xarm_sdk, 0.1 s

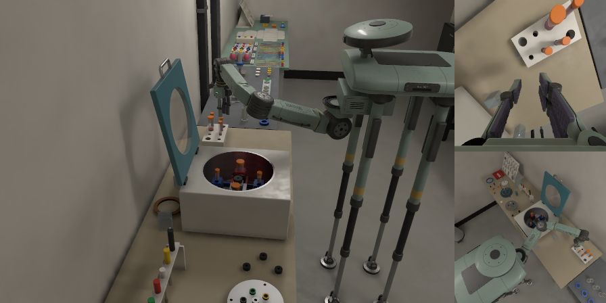R 752 -197 210, -1 0 -100, -50 -87 0, 33. Base. Camera 501 1542 1036, 11 -85 -52, -99 -13 0
arm.set_servo_cartesian([751.7, -197.2, 210.4, -180.0, 0.4, -29.8])
arm.set_gripper_position(236)
base.move(0.0, 0.0, 0.0)

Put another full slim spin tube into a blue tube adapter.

arm.set_servo_cartesian([763.5, -250.3, 205.4, -179.9, -0.1, -36.3])
base.move(-0.1, 0.2, 0.0)
